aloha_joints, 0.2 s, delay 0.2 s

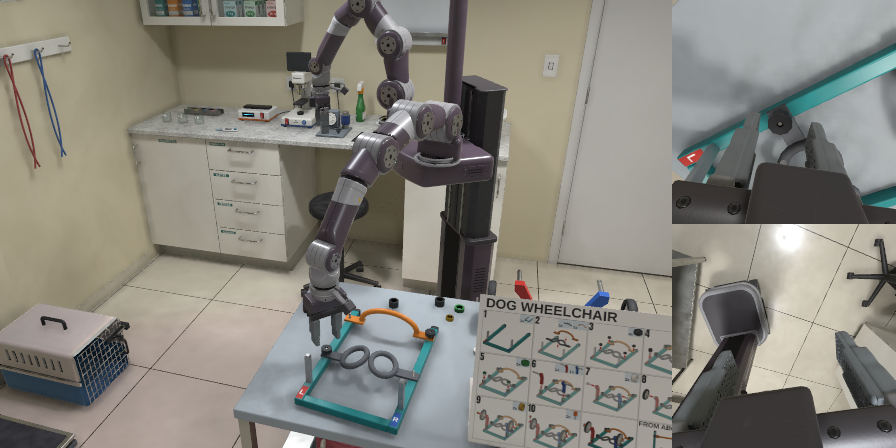R joints 42 3 27 117 0 33 -42, 279 -386 334, 0 0 -100, 0 -100 0, 94. L joints 39 76 17 48 1 39 -115, 461 506 74, 1 -1 -100, -97 -26 -1, 45. Torso joints 915. Base. Camera 653 1548 898, -19 -88 -44, -97 22 -2
[0.674, 1.318, 0.304, 0.830, 0.019, 0.688, -2.001, 0.48, 0.738, 0.050, 0.476, 2.039, -0.002, 0.576, -0.736, 1.00, 0.915, 0.000, 0.000, 0.000]

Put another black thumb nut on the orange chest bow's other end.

[0.571, 1.116, 0.467, 1.062, 0.078, 0.518, -2.076, 0.48, 0.738, 0.051, 0.476, 2.039, -0.001, 0.577, -0.737, 1.00, 0.915, 0.000, 0.000, -0.001]
